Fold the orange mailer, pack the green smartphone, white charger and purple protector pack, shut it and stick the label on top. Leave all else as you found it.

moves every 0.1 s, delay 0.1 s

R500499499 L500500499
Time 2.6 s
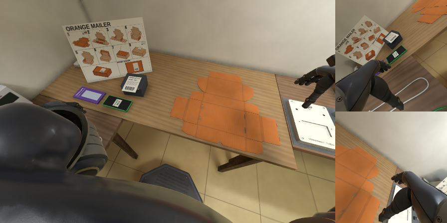C558 R619582321500600500537500593096t515488623i521606624m504606625r487607622l472604602e617584241 L400609306500600500463500407096t515512623i521394624m504394625r487393622l472396602e406604226 E521558

R500496499 L500497499
R499490499e500491500 L500490499e499490500
R499483499e500483500 L499483499e500483500
R500480499e500480500 L499480499e501480500
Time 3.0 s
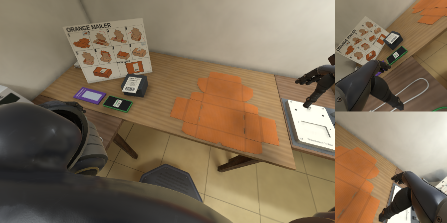C558 R619582321500600500537500593096t515488623i521606624m504606625r487607622l472604602e617584241 L400608306500600500463500407096t515512623i521394624m504394625r487393622l472396602e406603226 E521558

R500483499e499483499 L500484499e502483500
R500490499 L500491499e502491500
hold
hold
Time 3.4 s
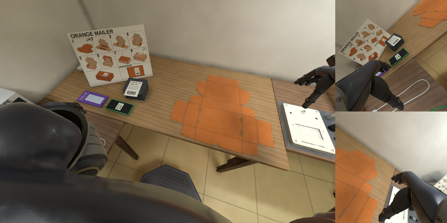C558 R619583321499600500537500593096t515488623i521606624m504606625r487607622l472604602e617584241 L400609306500600500463500407096t515512623i521394624m504394625r487393622l472396602e407604226 E521558

R499499499
R499499499
hold
B496497501
B487489503
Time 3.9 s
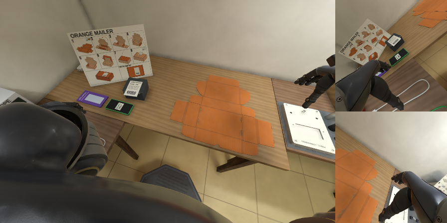C558 R619582321500600500537500593096t515488623i521606624m504606625r487607622l472604602e617584240 L400609306500600500463500407096t515512623i521394624m504394625r487393622l472396602e407604225 E521558

B476480507
B467471509
L502497495 B460466511
B456463512
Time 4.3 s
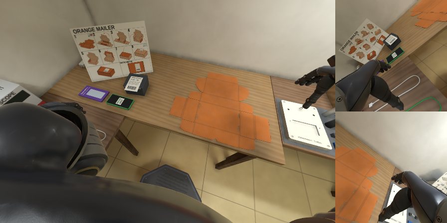C558 R619582320500600500537500593096t515488623i521606624m504606625r487607622l472604602e617584240 L400609305500600500463500407096t515512623i521394624m504394625r487393622l472396602e407604225 E521558

B456463512
B460465511
B466471509
B475479507
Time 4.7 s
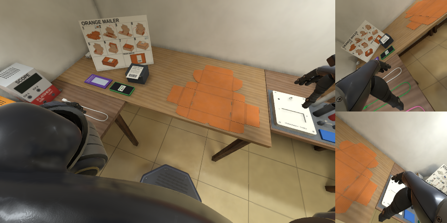C558 R619582321499600500537500593096t515488623i521606624m504606625r487607622l472604602e617584240 L400609306500600500463500407096t515512623i521394624m504394625r487393622l472396602e407604224 E521558

B486488504
hold
hold
hold
